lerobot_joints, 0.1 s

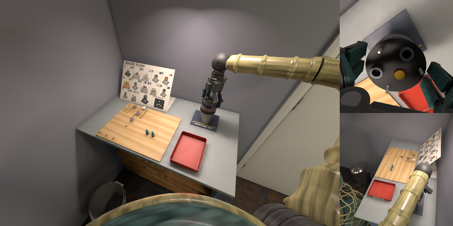R joints 125 64 54 110 -77 -82 126, 674 -394 1047, -1 1 -100, -100 -6 1, 102. Torso joints 668. Base. Head -13 43. Camera 131 -20 1522, 71 -16 -68, -23 -97 0
{"j1.pos": 124.8, "j2.pos": 64.0, "j3.pos": 53.9, "j4.pos": 109.9, "j5.pos": -76.7, "j6.pos": -81.6, "j7.pos": 126.5, "grip.pos": 91, "t1.pos": 667.7, "forward.pos": 0.0, "left.pos": 0.0, "turn_left.pos": 0.0, "pan.pos": -13.0, "tilt.pos": 42.9}

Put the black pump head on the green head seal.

{"j1.pos": 124.9, "j2.pos": 64.0, "j3.pos": 54.0, "j4.pos": 109.9, "j5.pos": -76.5, "j6.pos": -81.8, "j7.pos": 126.4, "grip.pos": 98, "t1.pos": 667.8, "forward.pos": 0.0, "left.pos": 0.0, "turn_left.pos": 0.0, "pan.pos": -13.0, "tilt.pos": 42.9}
